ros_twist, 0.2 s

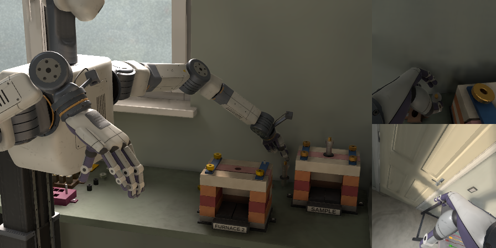R 421 -381 491, 0 0 -100, 100 0 0, 96, tips 15 -12 123, 21 106 124, 4 106 125, -13 107 122, -28 104 102. L 452 840 131, 46 20 -86, 40 -91 0, 44, tips 15 -17 124, 24 -76 125, 6 -76 125, -10 -40 66, -22 -39 59. Base. Camera 929 -1181 896, -39 87 -30, 91 41 0

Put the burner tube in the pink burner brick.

right_twist: {linear: {x: 0.000, y: 0.000, z: 0.000}, angular: {x: 0.00, y: 0.00, z: 0.00}}
right_gripper: {position: 0.096}
right_thumb: {thumb_x: 0.000, thumb_y: 0.000, thumb_z: 0.000}
right_index: {index_x: 0.000, index_y: 0.000, index_z: 0.000}
right_middle: {middle_x: 0.000, middle_y: 0.000, middle_z: 0.000}
right_ring: {ring_x: 0.000, ring_y: 0.000, ring_z: 0.000}
right_little: {little_x: 0.000, little_y: 0.000, little_z: 0.000}
left_twist: {linear: {x: 0.000, y: -0.001, z: -0.003}, angular: {x: 0.01, y: 0.01, z: 0.01}}
left_gripper: {position: 0.044}
left_thumb: {thumb_x: 0.000, thumb_y: 0.000, thumb_z: 0.000}
left_index: {index_x: 0.000, index_y: 0.000, index_z: 0.000}
left_middle: {middle_x: 0.000, middle_y: 0.000, middle_z: 0.000}
left_ring: {ring_x: 0.000, ring_y: 0.000, ring_z: 0.000}
left_little: {little_x: 0.000, little_y: 0.000, little_z: 0.000}
cmd_vel: {linear: {x: 0.000, y: 0.000}, angular: {z: 0.00}}
